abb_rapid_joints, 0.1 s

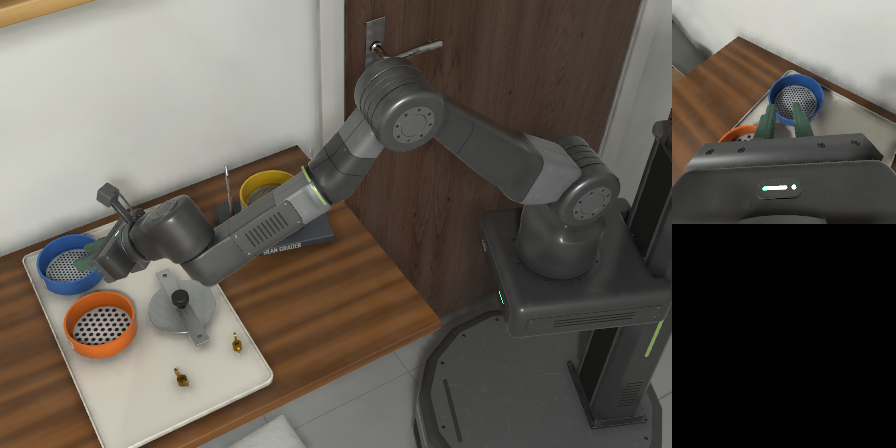R joints -14 58 57 -64 36 -95, 878 54 91, 72 -36 -59, -45 -89 0, 24. Torso joints 372. Base. Camera 596 1022 1140, -8 -68 -73, -99 13 -1
MoveAbsJ [-14.1,58.2,57.5,-63.6,36.1,-94.7], vmax, fine, tool0;
g_MoveTo 24.0;
Set_torso [372.5];
Set_base [0.0,0.0,0.0];

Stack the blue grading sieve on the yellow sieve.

MoveAbsJ [-13.8,64.2,46.4,-57.8,36.7,-103.2], vmax, fine, tool0;
g_MoveTo 27.0;
Set_base [0.0,0.1,0.0];
